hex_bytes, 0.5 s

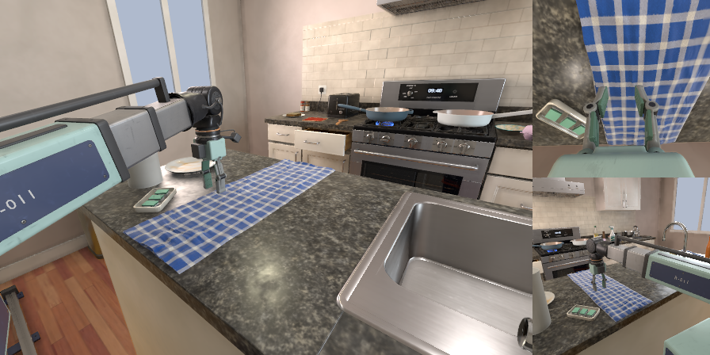R -156 272 637, 0 100 -1, 78 0 -63, 44. Base. Camera 1232, -1 37 93, 100 3 0

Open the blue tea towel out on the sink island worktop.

B246807D58008008008A6800800800
